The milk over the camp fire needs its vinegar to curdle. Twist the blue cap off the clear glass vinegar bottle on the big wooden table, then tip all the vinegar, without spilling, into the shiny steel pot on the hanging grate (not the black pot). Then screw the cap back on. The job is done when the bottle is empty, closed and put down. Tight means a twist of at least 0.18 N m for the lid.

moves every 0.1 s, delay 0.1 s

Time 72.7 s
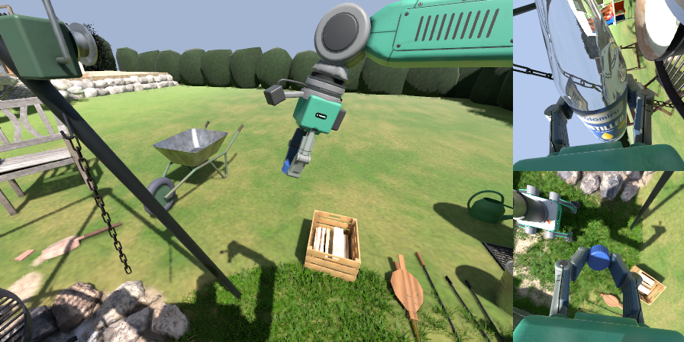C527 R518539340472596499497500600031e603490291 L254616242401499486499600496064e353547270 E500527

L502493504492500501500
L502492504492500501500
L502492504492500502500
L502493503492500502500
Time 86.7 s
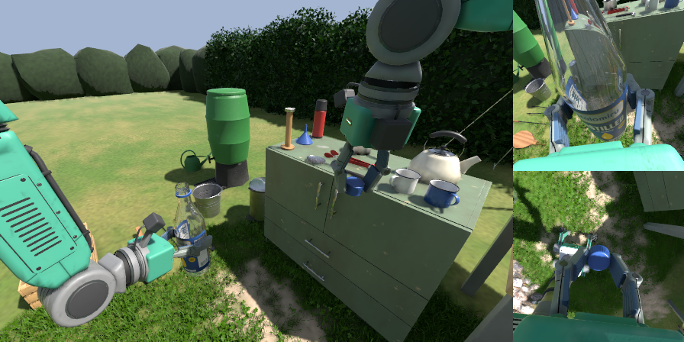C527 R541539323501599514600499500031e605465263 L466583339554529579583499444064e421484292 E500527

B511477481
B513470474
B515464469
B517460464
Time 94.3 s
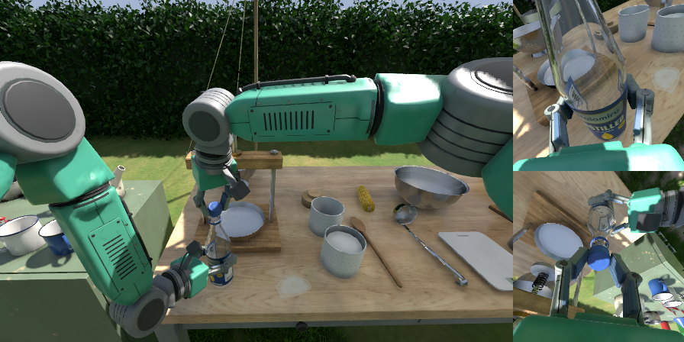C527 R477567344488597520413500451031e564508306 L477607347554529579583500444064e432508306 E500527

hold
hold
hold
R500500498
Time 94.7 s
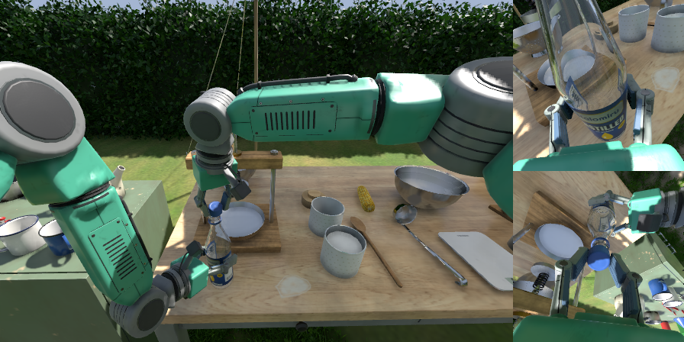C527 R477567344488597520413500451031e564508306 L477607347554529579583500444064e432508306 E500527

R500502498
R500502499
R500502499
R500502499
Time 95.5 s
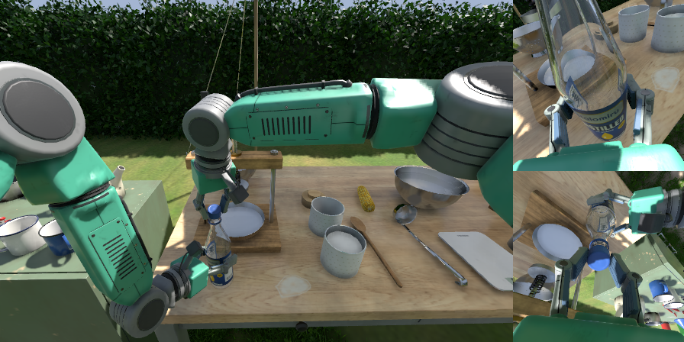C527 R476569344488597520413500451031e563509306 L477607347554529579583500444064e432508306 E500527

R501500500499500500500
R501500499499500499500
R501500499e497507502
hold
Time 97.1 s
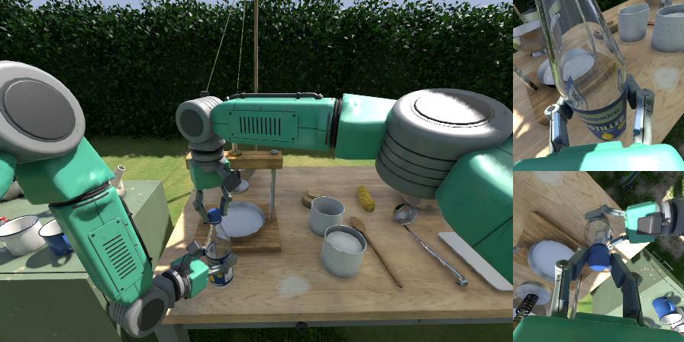C527 R476572345500600500410500456031e552515306 L477607347554529579583500444064e432508306 E500527

R501499499500538500500e497501499
R501499499500549500500
R501500498500554500500
R501499498500555500500e496497498
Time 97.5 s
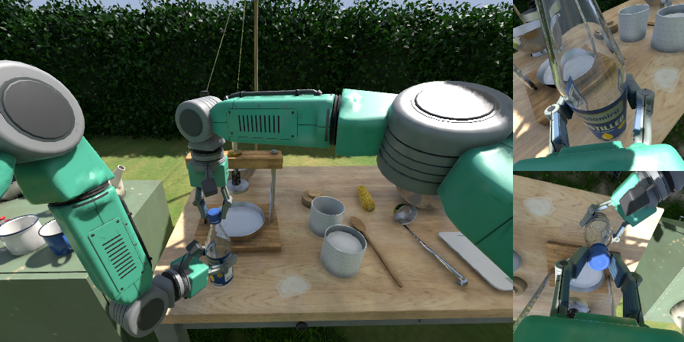C527 R476572345500600500402500522031e551512305 L477607347554529579583500444064e432508306 E500527

R501499498500555500500
R501500498500555500500
R501499498500555500500e496496497
R500499498501555500500
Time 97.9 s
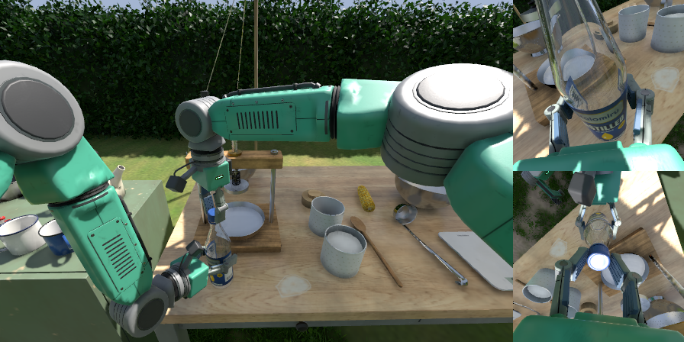C527 R476572345500600500458500591031e550509303 L477607347554529579583499444064e432508306 E500527

R501500499501555500500
R501499499500555501500e495496497
R501499499500555501500
R501499499500555500500e494496496
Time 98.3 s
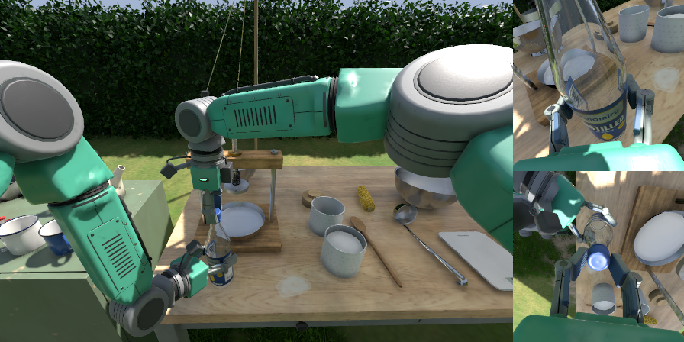C527 R476572345500600500528500596031e549505301 L477607347554529579583499444064e432508306 E500527

R500499499501555500500
R500499499501555500500e493496496
R501500499501555501500
R501500499500555501500
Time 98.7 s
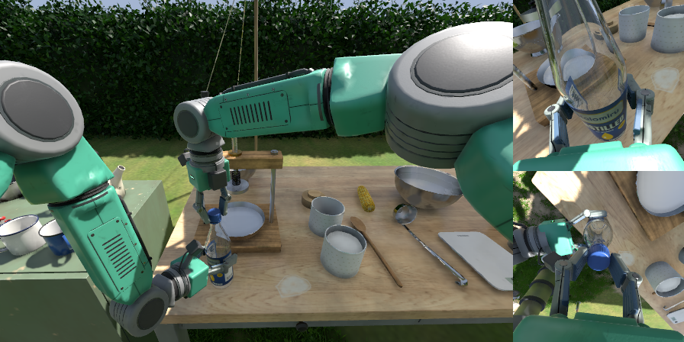C527 R476572345501600500589499545031e546502299 L477607347554529579583499444064e432508306 E500527

R501499499500555500500e490496494
R501499499501555500500
R501499499501555501500e492496495
R501499499501554501500
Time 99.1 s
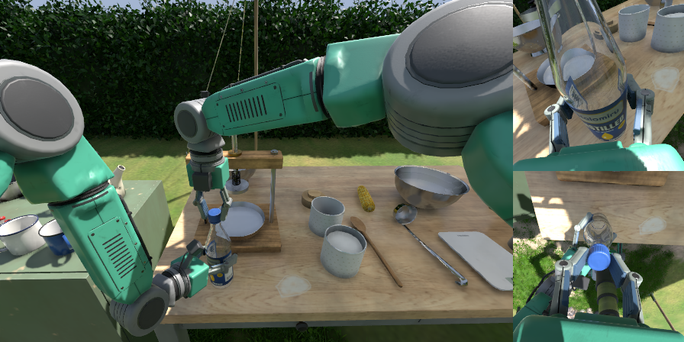C527 R476572345501600500594499466031e543498296 L478607347554529579583500444064e432508306 E500527

R501499499500546500500
R501499499500537500500
R501499499501531500500e496501499
R501499499501526501500
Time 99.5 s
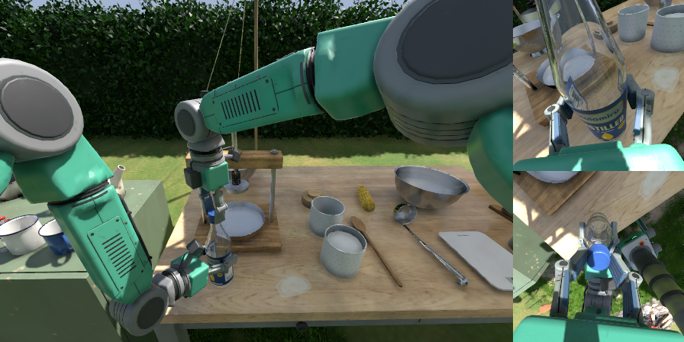C527 R476572345501600499559499419031e540496293 L478607347555529578582500443064e432508306 E500527

R502499499501523501500
R502499499500522500500
R501499499500522500500e499506503
R500499499501521500500
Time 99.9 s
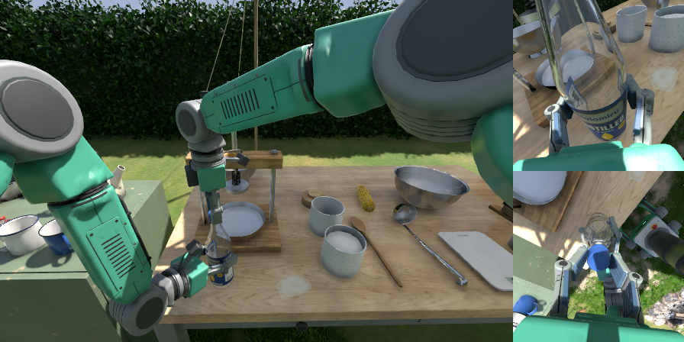C527 R476572345500600499531499405032e540495293 L478607347556529578581499442064e432508306 E500527

R501499499501513500500
hold
hold
hold
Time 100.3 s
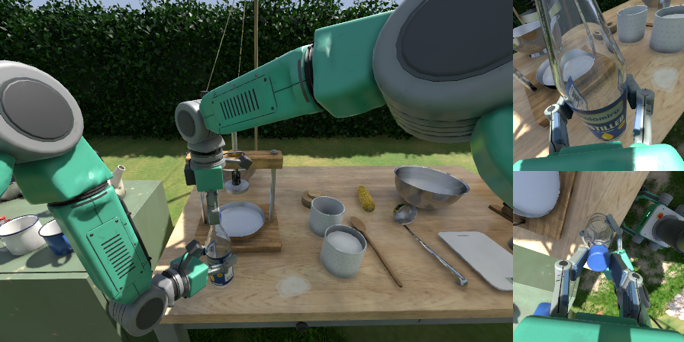C527 R476572345501600500521500402031e539495292 L478607347555529578582499443064e432508306 E500527

R501499499500502501532
hold
R501499499500501500500
hold
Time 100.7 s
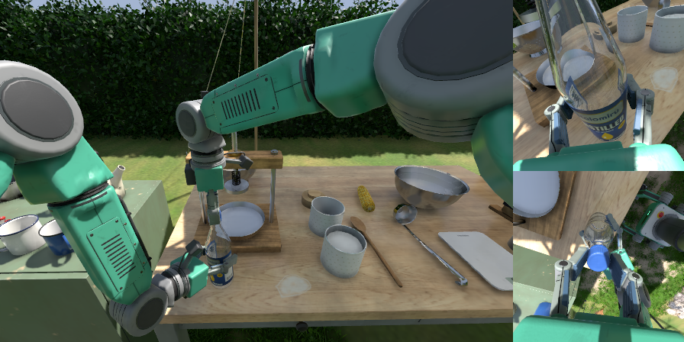C527 R476572345500600499521499402034e539495293 L478607347555529578582499443064e432508306 E500527

hold
hold
hold
hold
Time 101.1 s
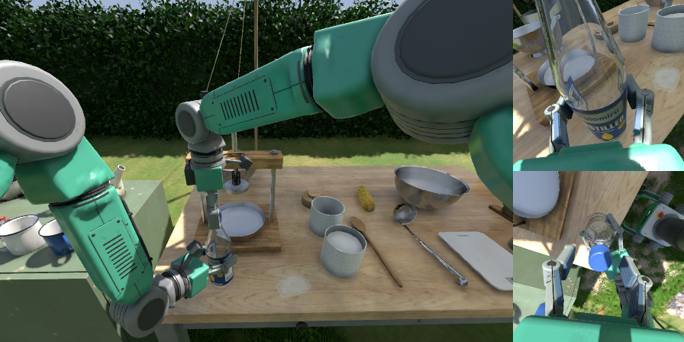C527 R476573345500600499520499402064e539495293 L478607347554529579583500444064e432508306 E500527

R502498498
R502494498
R502489498
R503482498e503499501 L501499499
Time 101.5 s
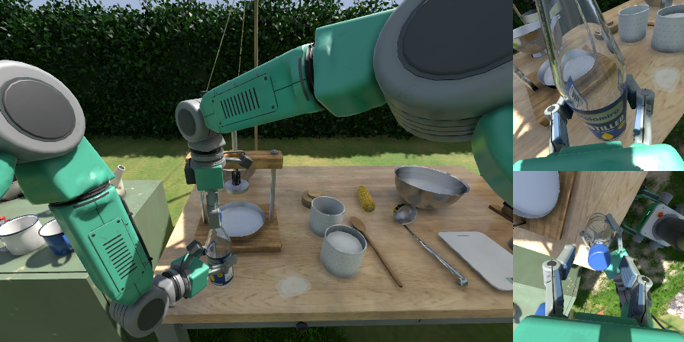C527 R476571345500600500520499402064e539494292 L478607347554529579583500444064e432508306 E500527

R505476497 L501502499500499501500
R512473494 L501504498
R519473490 L502505498
R527475485 L502506498
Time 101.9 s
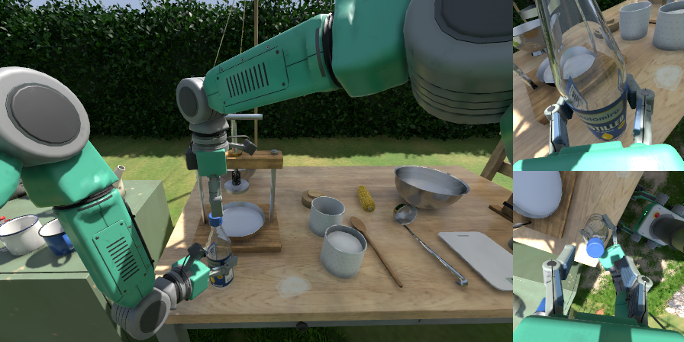C527 R480561343500600500520500402064e545487289 L478609347553529580583501444064e433510306 E500527

R532477483 L502507498
R536479482e533478491 L501506499500499501500
R536481481e534481490 L501504499
R533483483e529484490 L501501499
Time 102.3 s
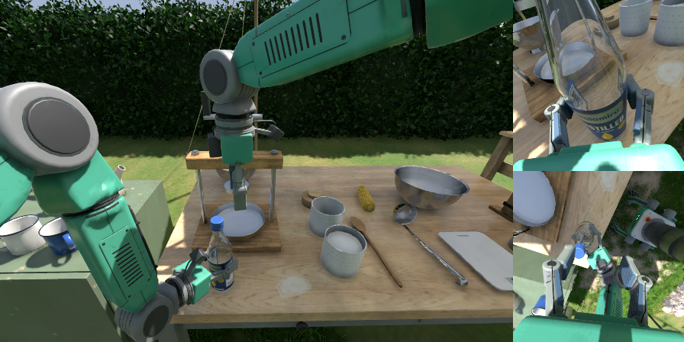C527 R496551335500600500520500402064e559476284 L478613347552530580583501445064e434513307 E500527

R527485486e523488491 L501499499
R519489490 L500499499
R512493493
R506496496
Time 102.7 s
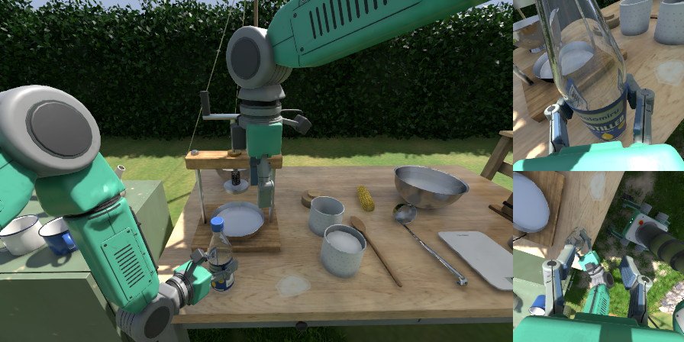C527 R503547332500600500520500402064e567471280 L478613347552529580584501445064e434514308 E500527

hold
hold
hold
hold
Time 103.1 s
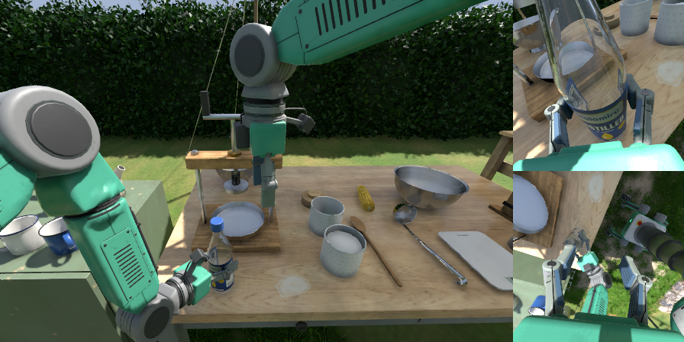C527 R503547332500600500520499402064e567471280 L478613347552529580584501445064e434514308 E500527

R500499499
R500499500
hold
hold
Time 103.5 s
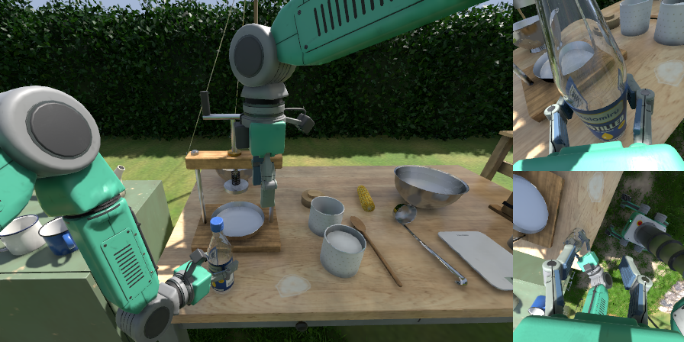C527 R503547332500600499520499402064e567471280 L478613347552529580584501445064e434514308 E500527

hold
L500498499500500500500
hold
hold
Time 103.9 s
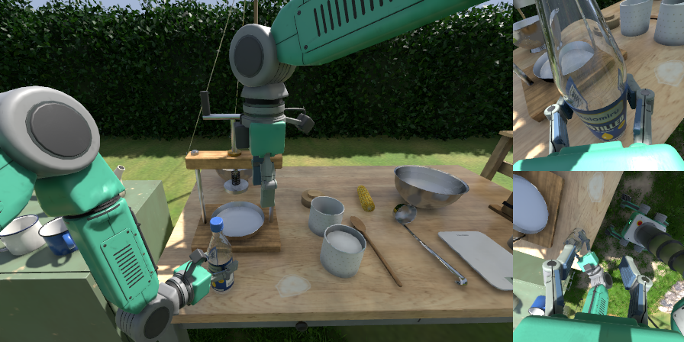C527 R503547332500600499520499402064e567471280 L478613347552529580584501445064e433514308 E500527

hold
hold
L500498499500500500500
hold
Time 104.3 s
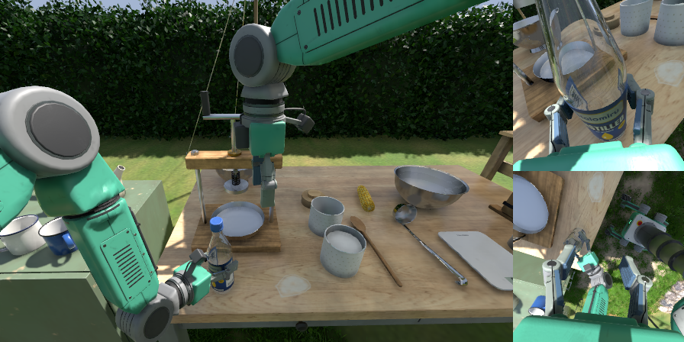C527 R503547332500600499520499402064e567471280 L478613347552529580584500445064e433514308 E500527

hold
L501498499500500500540
L501498499500500500540
L501498499500500500540
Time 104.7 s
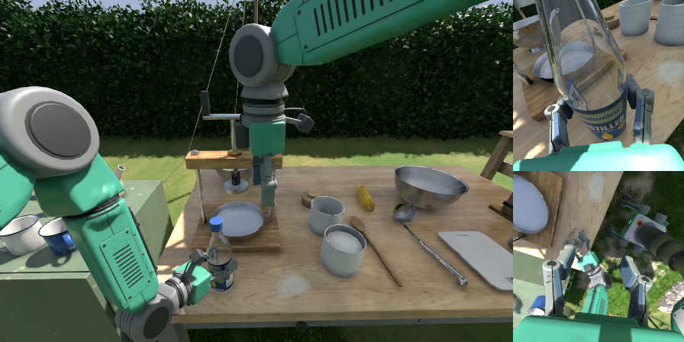C527 R503547332500600499520499402064e567471280 L478613347552529580584500445064e433514308 E500527

L501498499500500501540
L501498499500500500540
L500499499500500500530
L500499499
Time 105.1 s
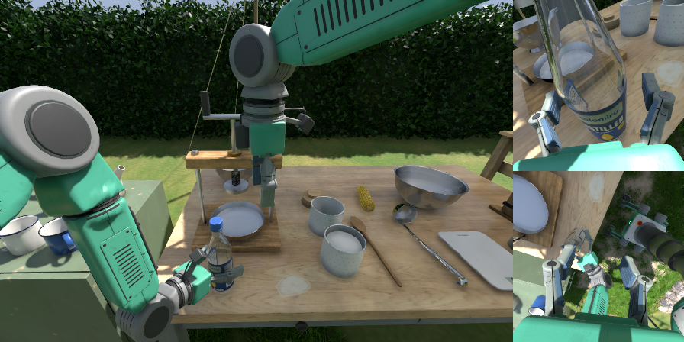C527 R503547332500600499520499402064e567471280 L478613347552529580584500445104e433514308 E500527

hold
hold
hold
L500498498
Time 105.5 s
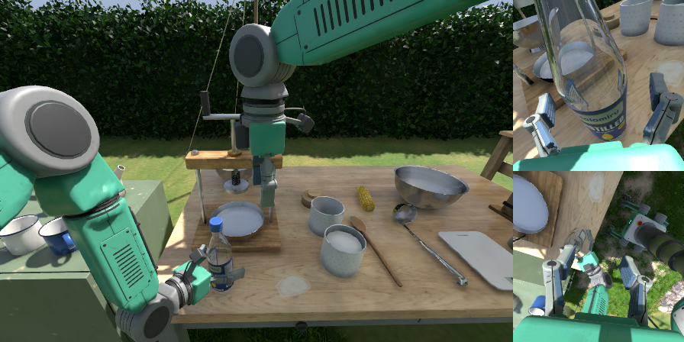C527 R503547332500600499520499402064e567471280 L478613347552529580584500445116e433514308 E500527

L498497494
L494496489500500501500
L489494482
L485491476
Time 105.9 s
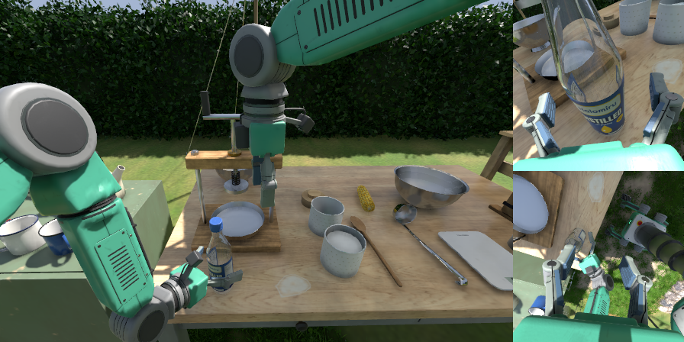C527 R503547332500600499520499402064e567471280 L474611341552530580584501445116e432512307 E500527

L481489470
L479488467
L481489468
L484490474
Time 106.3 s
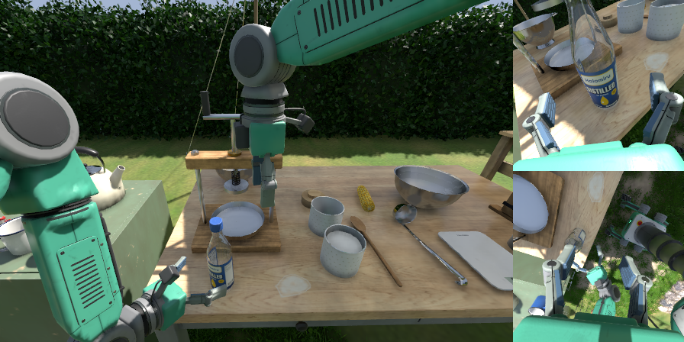C527 R503547332500600499520499402064e567471280 L466607328552530580584501445116e427510307 E500527

R501499499 L489492481
L494495488
L498497494
hold
